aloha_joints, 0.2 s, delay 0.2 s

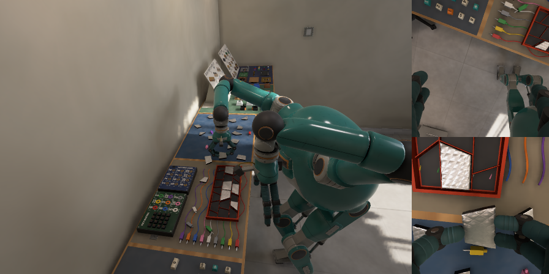R joints 129 72 -86 126 104 -82 88, 416 -143 54, 1 -1 -100, 99 -13 1, 32, tips 0 -26 130, 12 23 130, -12 23 131. L joints 51 135 0 104 -44 99 -66, 368 378 266, 0 0 -100, 0 -100 0, 126, tips 0 75 145, 12 -74 147, -12 -74 147. Torso joints 348. Base. Camera 535 865 786, -4 -85 -52, -99 9 -8
[0.883, 2.353, 0.003, 1.816, -0.769, 1.735, -1.146, 1.00, 0.000, 0.075, 0.145, 0.012, -0.074, 0.147, -0.012, -0.074, 0.147, 2.250, 1.248, -1.510, 2.193, 1.812, -1.427, 1.536, 0.26, 0.000, -0.026, 0.130, 0.012, 0.023, 0.130, -0.012, 0.023, 0.131, 0.348, 0.000, 0.000, 0.000]

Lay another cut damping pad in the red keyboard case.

[0.885, 2.353, 0.003, 1.815, -0.767, 1.737, -1.146, 1.00, 0.000, 0.075, 0.145, 0.012, -0.074, 0.147, -0.012, -0.074, 0.147, 2.288, 0.892, -1.520, 2.041, 1.789, -1.383, 1.845, 0.14, 0.000, -0.023, 0.128, 0.012, 0.020, 0.129, -0.012, 0.020, 0.130, 0.348, 0.000, 0.000, 0.000]
